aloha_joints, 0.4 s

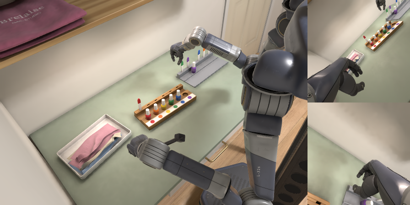R joints 26 28 -36 91 -5 -78 32, 580 -237 146, 9 -3 -100, 93 -35 10, 12, tips 15 28 124, 15 66 126, 6 43 74, -10 40 66, -22 39 59. L joints 106 40 -82 108 69 -76 -39, 394 349 158, 8 -4 -100, -86 50 -9, 21, tips 15 -28 124, 23 -65 125, 6 -65 125, -10 -40 66, -21 -39 59. Torso joints 615. Base. Camera 64 702 895, 43 -57 -70, -84 -53 -8
[1.851, 0.698, -1.424, 1.881, 1.199, -1.324, -0.688, 0.22, 0.015, -0.028, 0.124, 0.023, -0.065, 0.125, 0.006, -0.065, 0.125, -0.010, -0.040, 0.066, -0.021, -0.039, 0.059, 0.446, 0.495, -0.620, 1.590, -0.093, -1.354, 0.567, 0.13, 0.015, 0.028, 0.124, 0.015, 0.066, 0.126, 0.006, 0.043, 0.074, -0.010, 0.040, 0.066, -0.022, 0.039, 0.059, 0.615, 0.000, 0.000, 0.000]

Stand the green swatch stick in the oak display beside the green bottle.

[1.850, 0.699, -1.424, 1.881, 1.199, -1.324, -0.688, 0.22, 0.015, -0.028, 0.124, 0.024, -0.066, 0.125, 0.006, -0.065, 0.125, -0.010, -0.040, 0.066, -0.021, -0.039, 0.059, 0.600, 0.447, -0.600, 1.562, -0.011, -1.237, 0.397, 0.12, 0.015, 0.028, 0.124, 0.015, 0.066, 0.126, 0.006, 0.044, 0.075, -0.010, 0.040, 0.066, -0.022, 0.039, 0.059, 0.615, 0.000, 0.000, 0.000]
